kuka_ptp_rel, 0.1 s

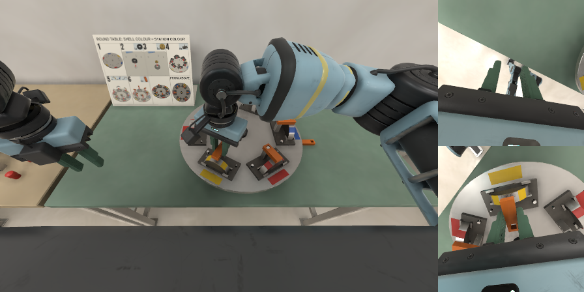R joints 116 15 -85 106 -89 95 120, 418 -4 974, 1 0 -100, 49 87 0, 21. L joints 124 74 -86 135 100 -97 -104, 352 312 1008, 1 0 -100, 26 -97 0, 36. Torso joints 417. Base. Head 0 54. Camera 181 0 1315, 59 0 -81, 0 -100 0

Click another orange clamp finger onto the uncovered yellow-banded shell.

R: PTP_REL {A1 -0.20, A2 0.04, A3 -0.17, A4 0.09, A5 -0.24, A6 -0.17, A7 0.03}
R: GRIP(0.0)
